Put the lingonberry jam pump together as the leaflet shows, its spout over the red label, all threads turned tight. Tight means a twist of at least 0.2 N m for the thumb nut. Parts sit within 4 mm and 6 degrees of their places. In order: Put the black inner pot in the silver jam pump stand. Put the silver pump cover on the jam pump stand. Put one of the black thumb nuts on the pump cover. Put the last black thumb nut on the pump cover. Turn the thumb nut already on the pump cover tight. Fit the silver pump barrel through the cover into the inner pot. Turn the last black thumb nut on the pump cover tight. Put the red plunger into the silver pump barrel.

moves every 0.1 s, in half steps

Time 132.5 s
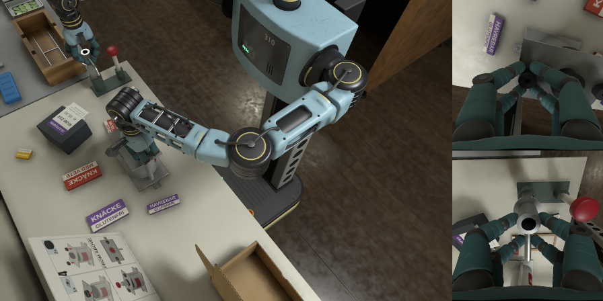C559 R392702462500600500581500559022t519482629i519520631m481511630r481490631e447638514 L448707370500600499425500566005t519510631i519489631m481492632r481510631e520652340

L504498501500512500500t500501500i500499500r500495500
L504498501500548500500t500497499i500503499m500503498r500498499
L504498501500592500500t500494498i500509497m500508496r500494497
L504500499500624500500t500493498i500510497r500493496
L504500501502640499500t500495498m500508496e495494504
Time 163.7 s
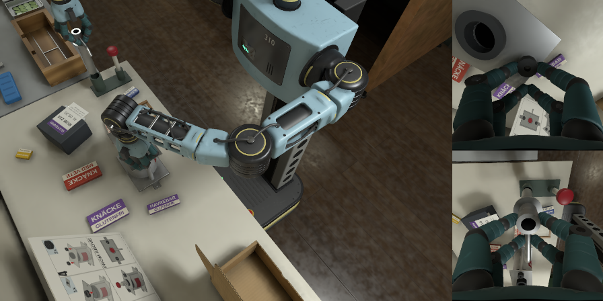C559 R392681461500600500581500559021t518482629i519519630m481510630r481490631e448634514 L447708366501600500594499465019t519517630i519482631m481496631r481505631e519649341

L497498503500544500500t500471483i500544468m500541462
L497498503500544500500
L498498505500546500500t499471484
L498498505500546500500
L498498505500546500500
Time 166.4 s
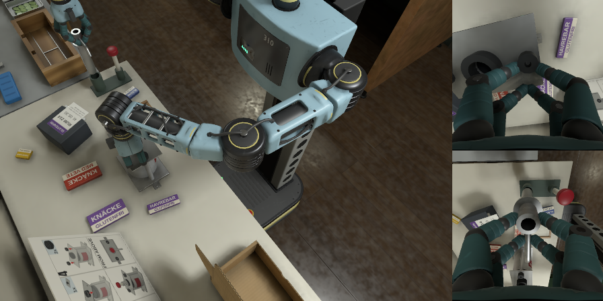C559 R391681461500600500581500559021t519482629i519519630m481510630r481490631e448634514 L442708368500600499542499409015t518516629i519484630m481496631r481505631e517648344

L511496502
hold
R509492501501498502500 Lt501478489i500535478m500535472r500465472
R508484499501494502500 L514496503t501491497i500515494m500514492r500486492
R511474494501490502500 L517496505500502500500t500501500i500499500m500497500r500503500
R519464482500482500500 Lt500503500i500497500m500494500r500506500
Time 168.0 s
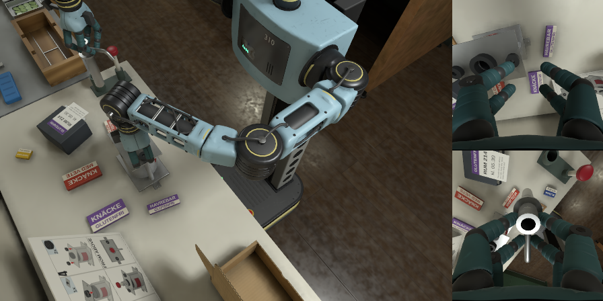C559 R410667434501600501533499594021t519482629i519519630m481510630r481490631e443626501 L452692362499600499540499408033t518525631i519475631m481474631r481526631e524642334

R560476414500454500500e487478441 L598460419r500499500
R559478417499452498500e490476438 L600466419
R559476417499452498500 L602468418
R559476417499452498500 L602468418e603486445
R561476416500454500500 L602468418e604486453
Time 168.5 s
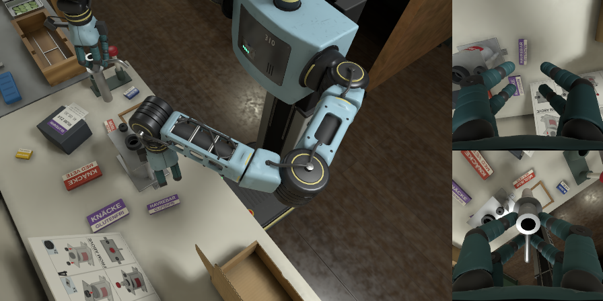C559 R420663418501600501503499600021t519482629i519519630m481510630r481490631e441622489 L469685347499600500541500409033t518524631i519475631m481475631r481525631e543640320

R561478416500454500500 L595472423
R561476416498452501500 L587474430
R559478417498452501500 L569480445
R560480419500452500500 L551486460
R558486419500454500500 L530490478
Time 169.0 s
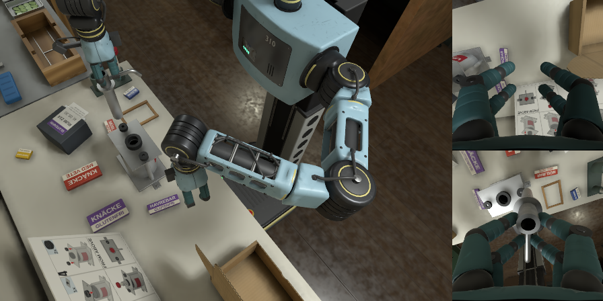C559 R433658399500600502466498594021t519482629i519519630m481510630r481490631e441618473 L487680331500600500541500409033t518524631i519475631m481475631r481525631e560639314

R557492422500456500500 L516494490500498500500
R549502431497460499500
R540514445498466501500e512498446
R526522467498474501500
R515526484500484500500
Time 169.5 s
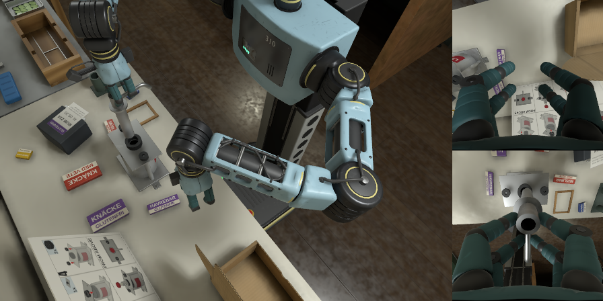C559 R443660385500600502442498582021t519482629i519519630m481510630r481490631e444617460 L489679330500600500542500409033t518524631i519475631m481475631r481525631e562639314

R508520497
hold
R501502504
hold
R501498502498500501500
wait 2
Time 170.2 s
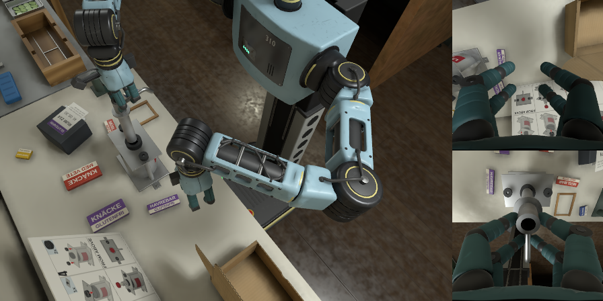C559 R443662384500600502439499580021t519482629i519519630m481510630r481490631e443619459 L489679330500600500542500409033t518524631i519475631m481475631r481525631e562639314

hold
hold
R500498506 L499500504
hold
hold
hold
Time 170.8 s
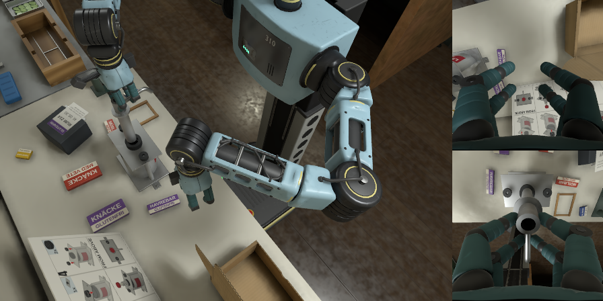C559 R443663385500600502440499580021t519482629i519519630m481510630r481490631e443619460 L488680330500600500542500409033t518524631i519475631m481475631r481525631e562639314

Rt499527486i501456467m501460468r501541467 L501498504
hold
hold
R501504504
R502510506
R502516506
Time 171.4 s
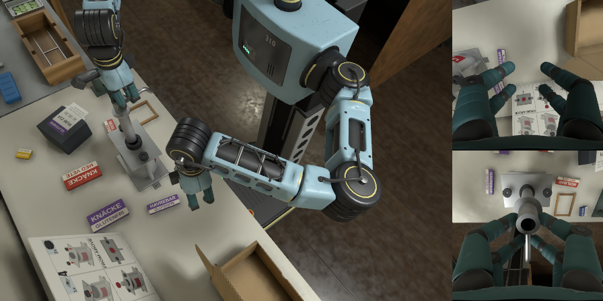C559 R443663385500600502440499580021t518482629i519519630m481510630r481490631e443619460 L488680330500600500542500409033t518524631i519475631m481475631r481525631e562639314

R503520503
R503524503499500498500
R503530503
R501546504
R501564502
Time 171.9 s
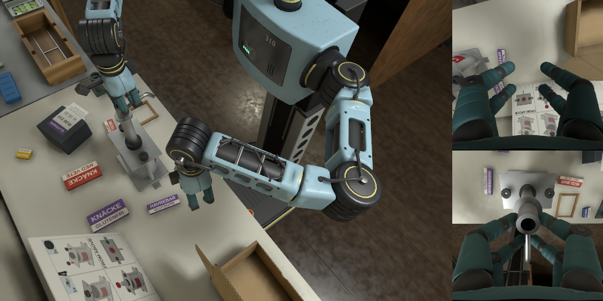C559 R443669385501600502440499580021t518482629i519519630m481510630r481490631e442622461 L488680330500600500542500409033t518524631i519475631m481475631r481525631e562639314

R501582504
R501590502500498500500
R501592504
R501590504
R503578503
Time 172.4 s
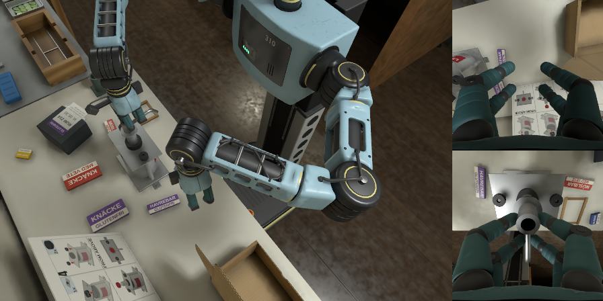C559 R443688385501600502439499579021t518482629i519519630m481510630r481490631e440629461 L488680330500600500542500409033t518524631i519475631m481475631r481525631e562639314

R503564503
R503548501
R501534502
R501520502
hold
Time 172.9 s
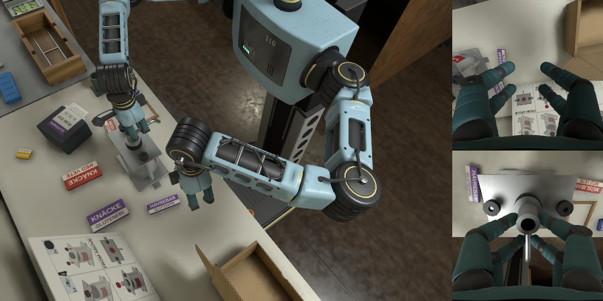C559 R443698385501600502439499579021t518482629i519519630m481510630r481490631e439634460 L488680330500600500542500409033t518524631i519475631m481475631r481525631e562639314

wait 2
Rt500521491i501464478m501467478r501533478
Rt500508498i500486495m500488495r500513495
Rt500499500i500501500m500501500r500499500
Rt500497500i500503500m500503500r500497500
R501500504t500495500i500504500m500505500r500495500
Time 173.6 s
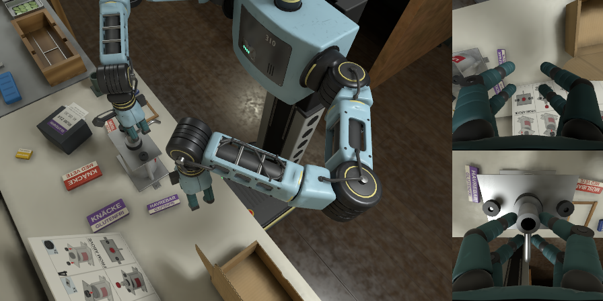C559 R443698385501600502439499579027t519479630i519522630m481513631r481487631e439634460 L488680330500600500542500409033t518524631i519475631m481475631r481525631e562639314

Rt500485500i500514500m500521499r500478499
Rt500485501i500514500m500521500
Rt500492501i500508501m500516500r500484500
Rt500500501i500501500m500506500r500494500
hold
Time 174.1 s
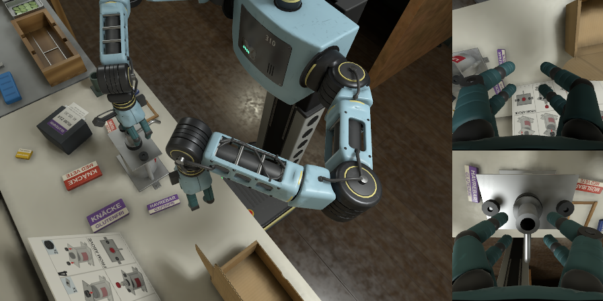C559 R443699385501600502439499579050t519467631i519533631m481532631r481468631e439634460 L488680330500600500542500409033t518524631i519475631m481475631r481525631e562639314

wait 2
R501498502
R501490502
R501480502
R503466501
R501454508e503476503
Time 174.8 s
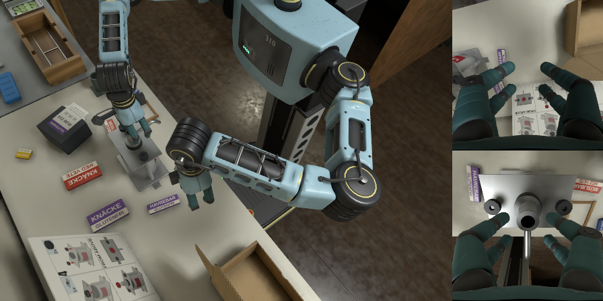C559 R443696385501600502439499579047t519468631i519532631m481532631r481468631e439633460 L488680330500600500542500409033t518524631i519475631m481475631r481525631e562639314

R491444533
R479444565
R468460599
R462480623
R459500632500498500500
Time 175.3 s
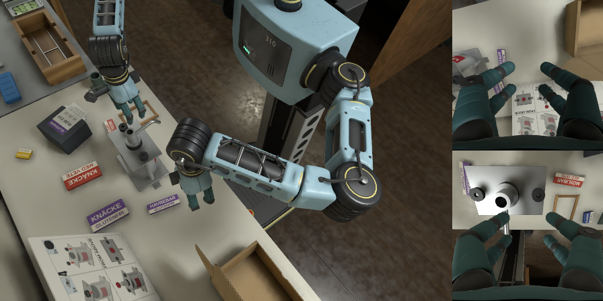C559 R439687398501600501439500579047t519468631i519532631m481532631r481468631e438629474 L488680330500600500542500409033t518524631i519475631m481475631r481525631e562639314

R458512637
R458518637
R458520637e526518623
R458520637500498500500
R458520635t500499500
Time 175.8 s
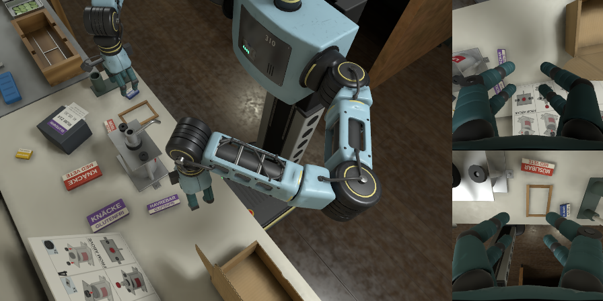C559 R430690425501600500438500579047t519468631i519532631m481532631r481468631e441633501 L488680330500600500542500409033t518524631i519475631m481475631r481525631e562639314

R458520635
R458520637
R458520637
R458520637503498501500
R458520637
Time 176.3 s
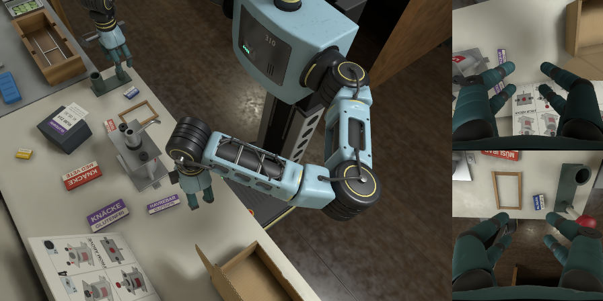C559 R421694452501600500438501578048t519468631i519532631m481532631r481468631e453640522 L488679331500600500542500409033t518524631i519475631m481475631r481525631e562639314

R458520635501498502500
R460518630
R464518617
R472514593
R480510569
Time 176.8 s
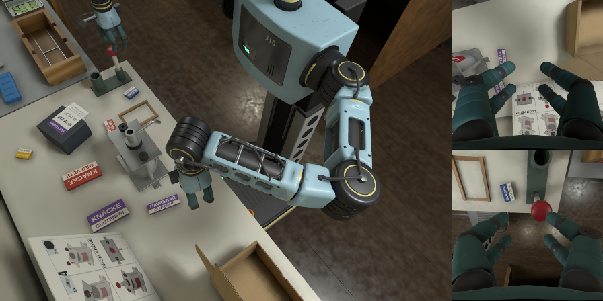C559 R413697475500600499437501578048t519468631i519532631m481532631r481468631e465645533 L488679331500600500542500409033t518524631i519475631m481475631r481525631e562639314

R489506540
hold
hold
R503498501
hold
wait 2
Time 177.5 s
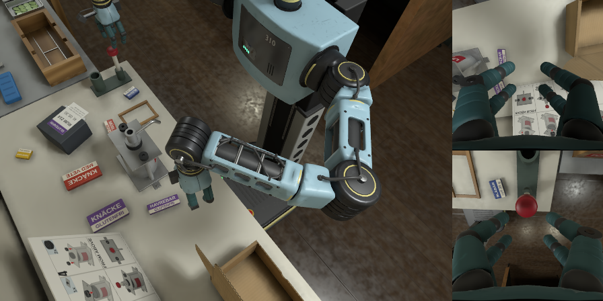C559 R411699482500600500437500578048t519468631i519532631m481532631r481468631e467646534 L488679331500600500542500409033t518524631i519475631m481475631r481525631e562639314

hold
R504498499
hold
hold
R504498499
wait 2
R503514497
R503530497500498500500
R501544497
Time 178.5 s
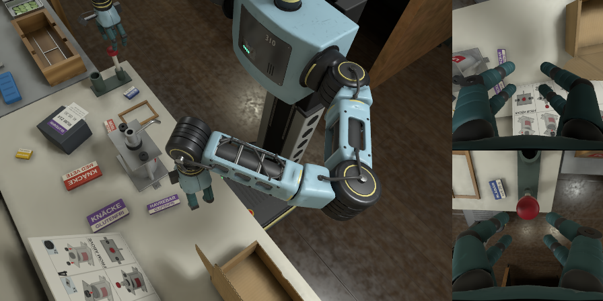C559 R411701481500600500436500577048t519468631i519532631m481532631r481468631e467646534 L488679331500600500542500409033t518524631i519475631m481475631r481525631e562639314

R502548499
R503544501
R503534501
R504522501
hold
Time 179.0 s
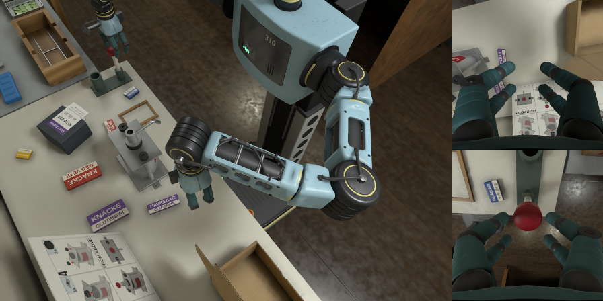C559 R411709481500600500436500577048t519468631i519532631m481532631r481468631e466646534 L488679331500600500542500409033t518524631i519475631m481475631r481525631e562639314

hold
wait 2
Rt500505500i500495500m500495500r500505500
hold
Rt500505500r500505500
Rt500505500i500496500m500495500r500505500
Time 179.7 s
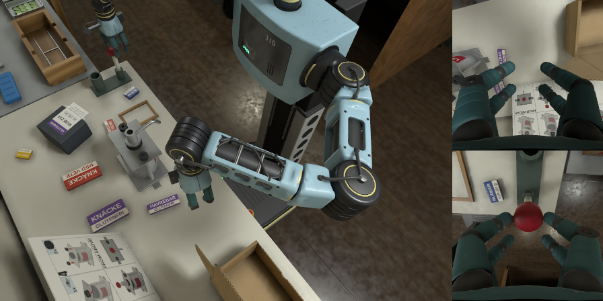C559 R411710481500600500436500577041t519472631i519529631m481528631r481471631e466646534 L488679331500600500542500409033t518524631i519475631m481475631r481525631e562639314

Rt500505500i500496500m500495500r500505500
Rt500505500i500496500r500505500
Rt500503500i500499500m500495500r500505500
Rt500500499i500501500m500495500r500505500
Rr500505500
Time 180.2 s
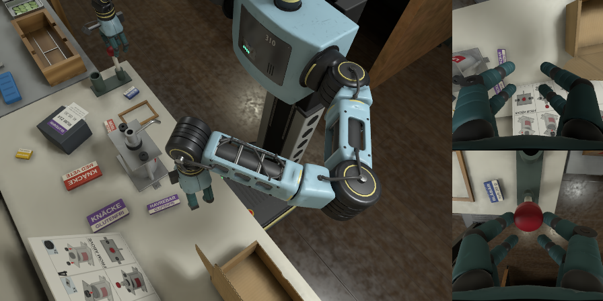C559 R411709481500600500436500577035t519476631i519527631m481522631r481479631e466646534 L488679331500600500542500409033t518524631i519475631m481475631r481525631e562639314

Rm500496500r500505500
Rm500496500r500505500
Rt500499500m500496500r500505500
Rm500496500r500505500
Rm500496500r500505500
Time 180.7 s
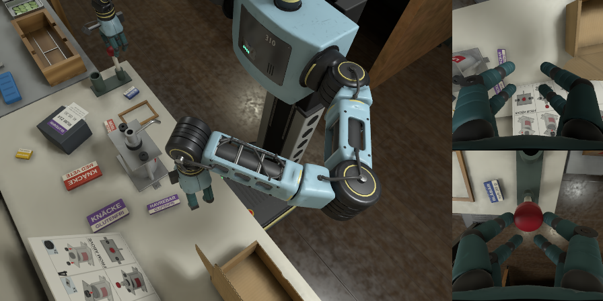C559 R411709481500600500436500577036t519475631i519527631m481516631r481485631e466646534 L488679331500600500542500409033t518524631i519475631m481475631r481525631e562639314

Rm500496500r500505500
Rm500496500r500505500
Rm500496500r500505500
Rm500496500r500505500
Rm500496500r500505500
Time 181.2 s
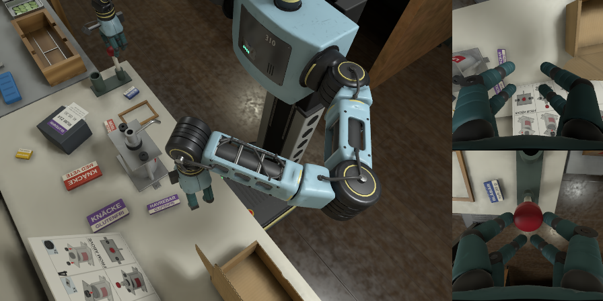C559 R411710481500600500436500577037t519475631i519527631m481511631r481492631e466646534 L488679331500600500542500409033t518524631i519475631m481475631r481525631e562639314

Rt500506499i500490498m500492497r500509496
Rt500519494i500470489m500475485r500525484
Rt500499500i500501500m500496500r500501500
hold
Ri500502500
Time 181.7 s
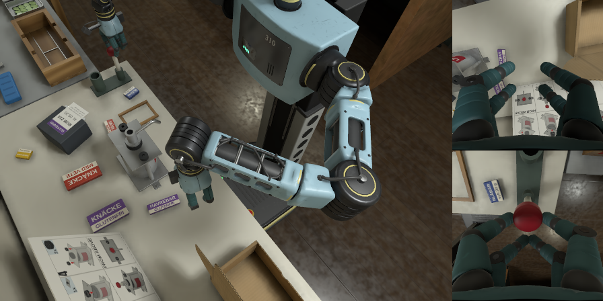C559 R411710481500600500436500577035t519475630i519526631m481508631r481495631e466646534 L488679331500600500542500409033t518524631i519475631m481475631r481525631e562639314

Rt500504500i500492499m500493497r500508497
Rt500518495i500472490m500476485r500526484
Rt500529487i500457477m500463470r500538468
Rt500532484i500455472m500460464r500541462
Rt500532484i500454471m500460464r500541462
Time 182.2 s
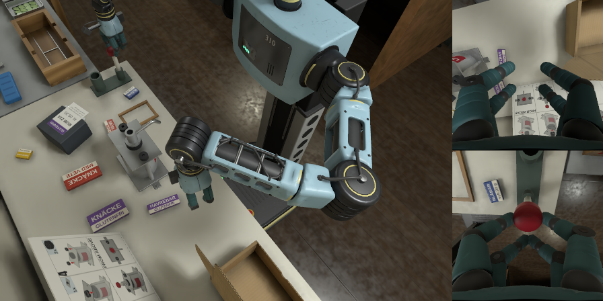C559 R411710481500600500436500577030t519478630i519524631m481506630r481496631e466646534 L488679331500600500542500409033t518524631i519475631m481475631r481525631e562639314

Rt500530485
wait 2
R502486499
R502472499
R502454499
R504440501
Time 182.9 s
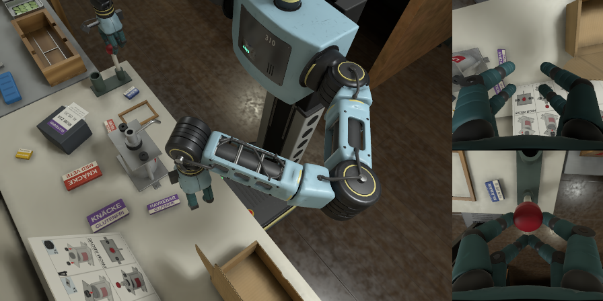C559 R411706481500600500436500577029t519478630i519524631m481505630r481496631e467646534 L488679331500600500542500409033t518524631i519475631m481475631r481525631e562639314

R504422501
R503406497
R509390484
R515380465
R525388435
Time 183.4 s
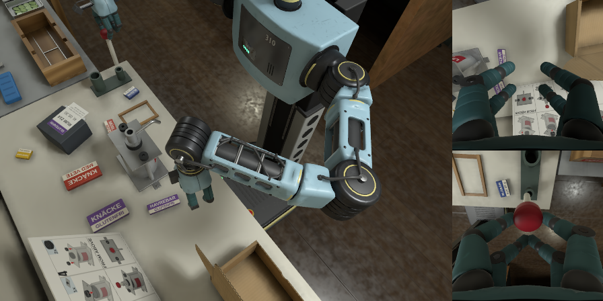C559 R412687479500600500436500577029t519478630i519524631m481505630r481496631e465644533 L488679331500600500542500409033t518524631i519475631m481475631r481525631e562639314

R533402409
R540424388e441466445
R545440377500502500500e441458438
R547452372
R548456370
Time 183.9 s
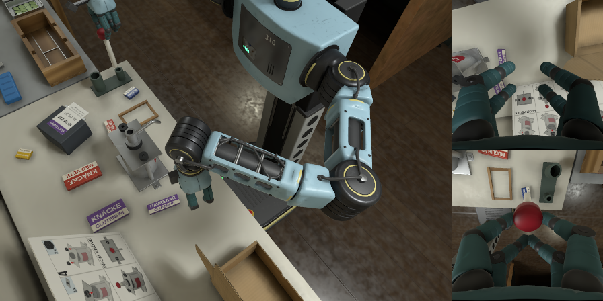C559 R419671458500600500437500577029t519478630i519524631m481505630r481496631e454637523 L488680331500600500542500409033t518524631i519475631m481475631r481525631e562639314

R548460370
R547460368
R547462368e456448397
R549462367497500499500
R549462367
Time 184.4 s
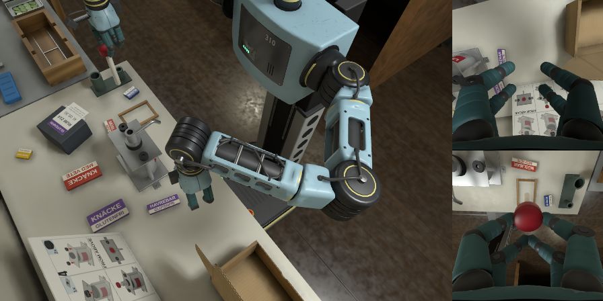C559 R428663431500600501437499577029t519478630i519524631m481505630r481496631e443627503 L488680330500600500542500409033t518524631i519475631m481475631r481525631e562639314

R549460367
R549460365
R547462366
R547466368e508462371
R547474372498502501500e518466374
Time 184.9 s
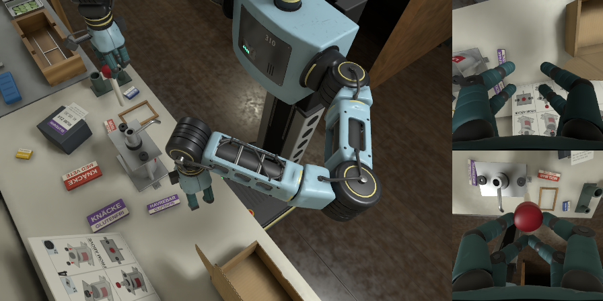C559 R437655403500600501437500577029t519478630i519524631m481505630r481496631e441619478 L488680330500600500542500409033t518524631i519475631m481475631r481525631e562639314

R541488385
R535502404
R523518436
R513528465
R504524488
